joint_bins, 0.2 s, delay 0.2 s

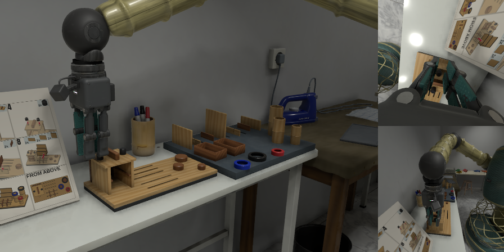R joints 114 -13 65 76 -58 -69 -6, 661 365 115, 0 0 -100, 99 -11 0, 21. Torso joints 411. Camera 20 766 377, 65 -71 -28, -73 -68 2

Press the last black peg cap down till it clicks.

128 128 128 128 128 128 128 48 128
